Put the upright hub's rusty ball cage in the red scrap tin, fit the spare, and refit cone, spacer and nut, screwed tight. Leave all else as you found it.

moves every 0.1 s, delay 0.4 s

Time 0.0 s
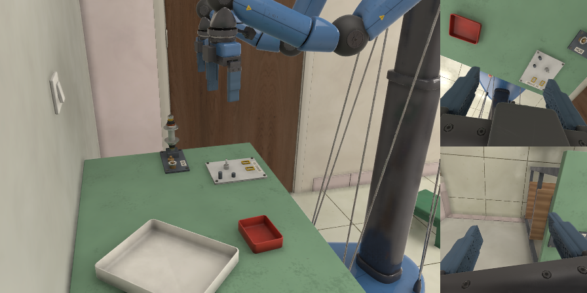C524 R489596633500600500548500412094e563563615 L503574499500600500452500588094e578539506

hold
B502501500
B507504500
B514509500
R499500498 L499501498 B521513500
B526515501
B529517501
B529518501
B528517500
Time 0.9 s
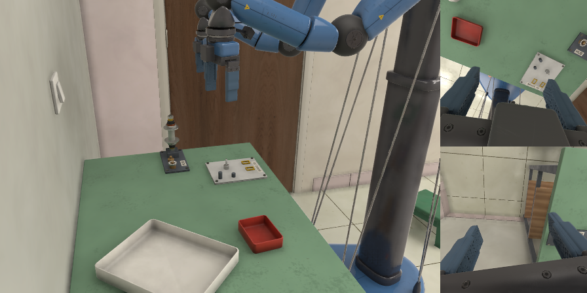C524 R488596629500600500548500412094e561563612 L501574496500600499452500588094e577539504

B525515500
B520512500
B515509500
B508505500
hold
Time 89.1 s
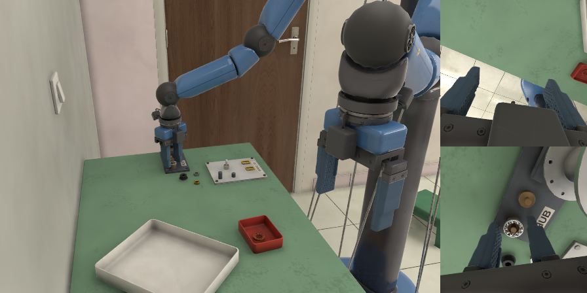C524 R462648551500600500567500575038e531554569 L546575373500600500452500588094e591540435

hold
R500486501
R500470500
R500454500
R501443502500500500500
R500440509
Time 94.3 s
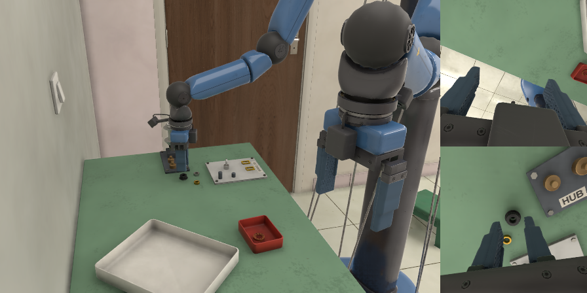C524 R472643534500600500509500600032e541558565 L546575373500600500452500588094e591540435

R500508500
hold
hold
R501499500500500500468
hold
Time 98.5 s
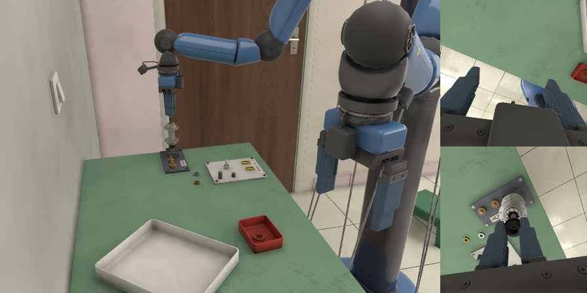C524 R460614573500600500508500600020e540559579 L546575373500600500452500588094e591540435

R500499500
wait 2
R500505500
R500510500
R500512500
R500511500
R500510500
R500507500
R500504500
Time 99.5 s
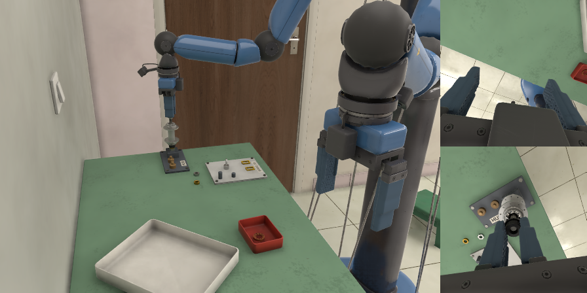C524 R460616573500600500508500600020e540559579 L546575373500600500452500588094e591540435

hold
hold
hold
R500501500500522500500
R500501500500545500500
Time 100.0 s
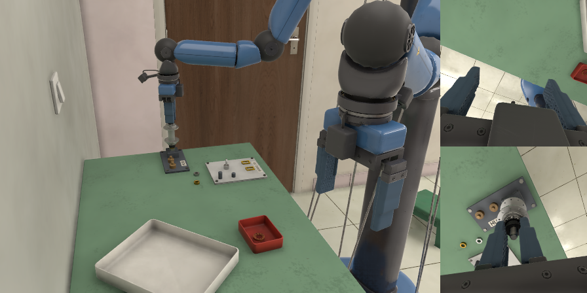C524 R460620573500600500508500600020e539559579 L546575373500600500452500588094e591540435

R500501500500552500500
R500501500500553500500
R500501500500553500500
R500501500500553500500
R500501500500553500500
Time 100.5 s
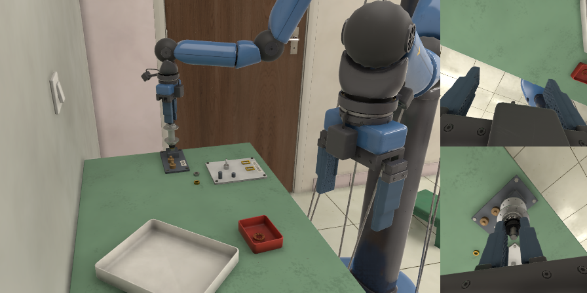C524 R460620573500600500539500592020e539559579 L546575373500600500452500588094e591540435

R500501500500554500500
R500501500500553500500
R500501500500553500500
R500501500500553500500
R500501500500553500500
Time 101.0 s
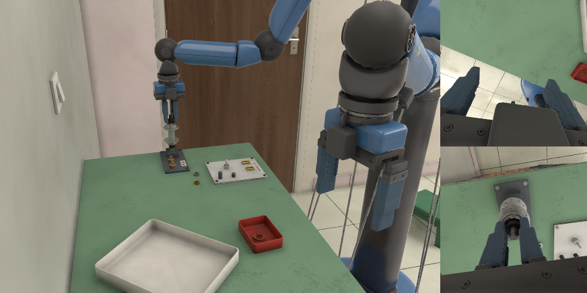C524 R460620573500600500596500527020e539559579 L546575373500600500452500588094e591540435

R500501500500554500500
R500501500500554500500
R500501500500553500500
R500501500500553500500
R500501500500553500500
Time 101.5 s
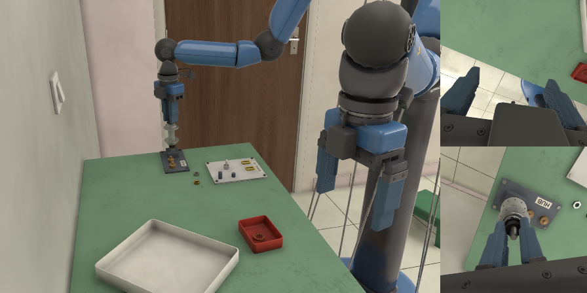C524 R460620573500600500569500427020e539559579 L546575373500600500452500588094e591540435

R500501500500553500500
R500501500500553500500
R500501500500553500500
R500501500500554500500
R500501500500553500500
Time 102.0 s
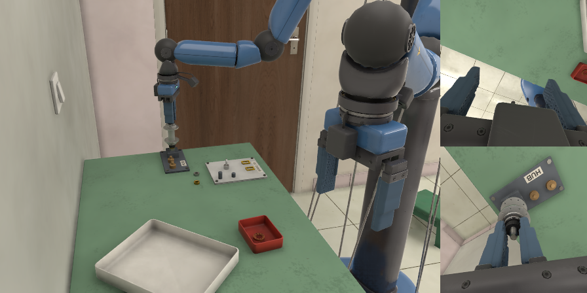C524 R460620573500600500486500401020e539559579 L546575373500600500452500588094e591540435

R500501500500553500500
R500501500500553500500
R500501500500553500500
R500501500500554500500
R500501500500553500500
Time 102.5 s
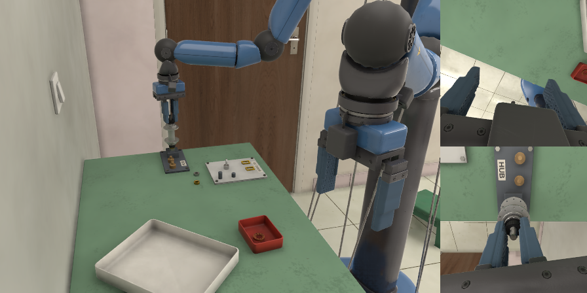C524 R460620573500600500406500467020e539559579 L546575373500600500452500588094e591540435

R500501500500553500500
R500501500500553500500
R500501500500550500500
R500501500500532500500
hold
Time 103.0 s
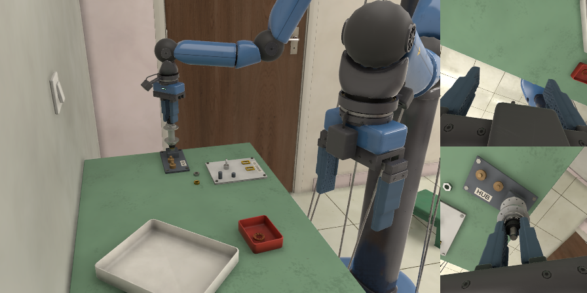C524 R460620573500600500421500561020e539559579 L546575373500600500452500588094e591540435

hold
hold
R500501500500500500510
hold
hold
